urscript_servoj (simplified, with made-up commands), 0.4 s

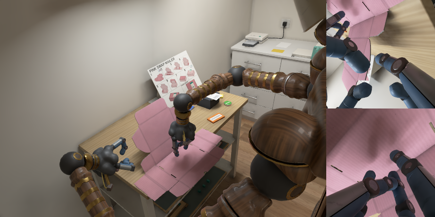R joints 23 78 -89 114 75 -96 90, 572 36 866, 8 0 -100, 100 -2 8, 0, tips 0 28 159, 32 6 189, -1 37 191, -32 3 189. L joints 61 52 -58 93 98 -97 -58, 690 291 928, 5 -79 -62, -10 61 -79, 15, tips 0 0 178, 34 0 132, 0 -35 132, -34 0 132. Torso joints 230. Base. Camera -3 702 1683, 60 -59 -54, -74 -67 -10
right: servoj([0.4066, 1.3698, -1.5507, 1.9850, 1.3054, -1.6697, 1.5793])
right: rq_move(255)
right: set_thumb([0.000, 0.028, 0.159])
right: set_index([0.032, 0.006, 0.189])
right: set_middle([-0.001, 0.037, 0.191])
right: set_ring([-0.032, 0.003, 0.189])
left: servoj([1.0684, 0.9004, -1.0039, 1.6175, 1.7132, -1.6847, -1.0173])
left: rq_move(235)
left: set_thumb([0.000, 0.000, 0.178])
left: set_index([0.034, 0.000, 0.132])
left: set_middle([0.000, -0.035, 0.132])
left: set_ring([-0.034, 0.000, 0.132])
set_torso([0.230])
set_base([0.000, 0.000, 0.0000])

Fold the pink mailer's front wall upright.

right: servoj([0.4071, 1.3707, -1.5504, 1.9919, 1.3046, -1.6714, 1.5851])
right: set_thumb([0.000, 0.029, 0.158])
right: set_middle([-0.001, 0.035, 0.190])
right: set_ring([-0.032, 0.003, 0.190])
left: servoj([1.0728, 0.8984, -1.0038, 1.6260, 1.7135, -1.6854, -1.0142])
left: set_index([0.035, 0.000, 0.132])
left: set_middle([0.000, -0.035, 0.133])
left: set_ring([-0.035, 0.000, 0.132])
set_base([-0.077, 0.002, -0.0003])
